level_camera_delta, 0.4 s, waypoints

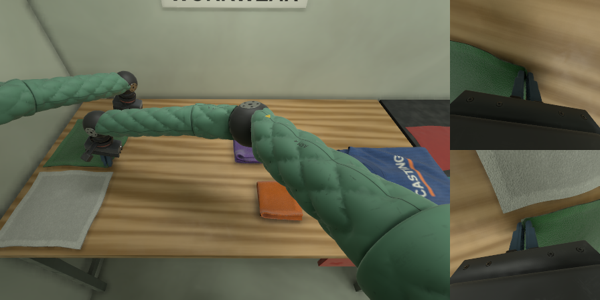R -457 683 534, -24 97 0, -97 -24 0, 5. L -443 682 781, -24 97 0, 97 24 0, 7. Base. Head 0 48. Camera 1497, 0 75 66, 100 0 0

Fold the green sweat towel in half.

R500500500500500501495 L499501499500500501501 B500500500
